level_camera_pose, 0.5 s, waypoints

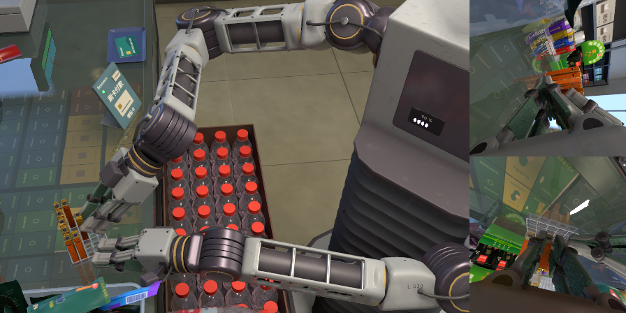R -254 821 566, -64 71 -30, 44 1 -90, 16. L -229 847 509, -93 31 19, -30 -95 5, 0. Camera 875, 1 75 66, 100 -1 0
R437705391436571470544501410016 L443712377407531519470405505000

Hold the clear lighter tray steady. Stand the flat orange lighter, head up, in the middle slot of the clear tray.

R437706391437571470544501410028 L443713377407531519469405506000
